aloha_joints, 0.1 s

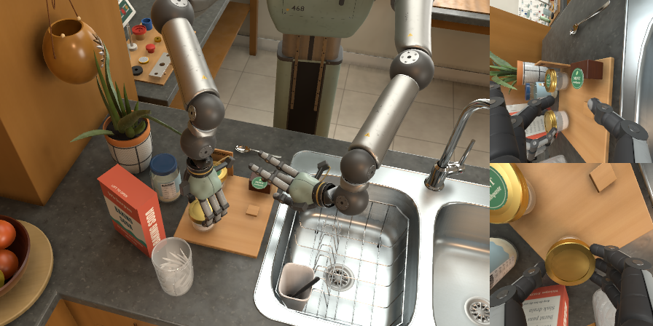R joints 99 22 -116 59 -74 18 77, 673 -243 78, 2 -1 -100, 64 77 0, 66, tips 0 -43 145, 23 34 146, 0 40 147, -23 33 146. L joints 83 3 -111 36 -51 72 32, 594 -76 90, -43 -76 -48, 10 49 -86, 47, tips 0 33 145, 23 -100 132, 0 -32 146, -23 -102 129. Torso joints 806. Base. Camera 1390 -51 1062, -67 -8 -74, -13 99 0
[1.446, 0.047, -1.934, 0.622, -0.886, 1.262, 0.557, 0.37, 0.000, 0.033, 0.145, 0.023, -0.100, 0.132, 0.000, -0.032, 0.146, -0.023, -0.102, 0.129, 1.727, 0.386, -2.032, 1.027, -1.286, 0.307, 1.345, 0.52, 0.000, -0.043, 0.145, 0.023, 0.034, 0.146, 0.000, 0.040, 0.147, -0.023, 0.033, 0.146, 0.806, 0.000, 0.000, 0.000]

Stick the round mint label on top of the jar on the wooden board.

[1.469, 0.031, -2.038, 0.640, -0.748, 1.322, 0.429, 0.37, 0.000, 0.033, 0.145, 0.023, -0.104, 0.128, 0.000, -0.032, 0.146, -0.023, -0.102, 0.129, 1.721, 0.380, -2.036, 1.018, -1.285, 0.309, 1.342, 0.40, 0.000, -0.016, 0.139, 0.023, 0.023, 0.144, 0.000, 0.020, 0.144, -0.023, 0.024, 0.144, 0.806, 0.000, 0.000, 0.000]
